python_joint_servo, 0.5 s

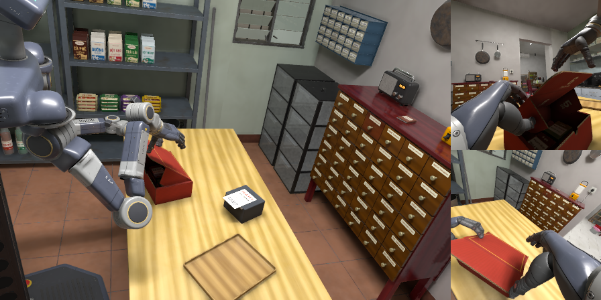R joints 35 50 -57 121 36 -96 49, 458 -77 1066, 5 27 -96, 99 10 7, 96, tips 15 -12 123, 21 106 124, 4 106 125, -12 107 122, -28 104 102. L joints 85 21 -87 87 114 -53 -60, 487 103 953, 22 -85 -49, -71 21 -67, 31, tips 15 -23 125, 21 -69 125, 4 -70 125, -13 -70 122, -27 -72 109. Torso joints 622. Base. Camera 23 -1070 1727, 50 70 -51, 85 -50 15
right.servo_j([0.614, 0.868, -0.991, 2.111, 0.632, -1.680, 0.858])
right.gripper.move(0.096)
right.move_thumb(0.015, -0.012, 0.123)
right.move_index(0.021, 0.106, 0.124)
right.move_middle(0.004, 0.106, 0.125)
right.move_ring(-0.012, 0.107, 0.122)
right.move_little(-0.028, 0.104, 0.102)
left.servo_j([1.489, 0.368, -1.516, 1.514, 1.987, -0.917, -1.040])
left.gripper.move(0.031)
left.move_thumb(0.015, -0.023, 0.125)
left.move_index(0.021, -0.069, 0.125)
left.move_middle(0.004, -0.070, 0.125)
left.move_ring(-0.013, -0.070, 0.122)
left.move_little(-0.027, -0.072, 0.109)
torso.move(0.622)
base.move(0.000, 0.000, 0.000)

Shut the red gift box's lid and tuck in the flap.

right.servo_j([0.235, 1.033, -1.129, 1.866, 0.483, -1.778, 1.006])
right.move_ring(-0.013, 0.107, 0.122)
left.servo_j([1.493, 0.367, -1.519, 1.518, 1.984, -0.916, -1.036])
left.gripper.move(0.028)
left.move_thumb(0.016, -0.025, 0.124)
left.move_index(0.021, -0.068, 0.125)
left.move_middle(0.004, -0.069, 0.125)
left.move_ring(-0.013, -0.069, 0.122)
torso.move(0.621)
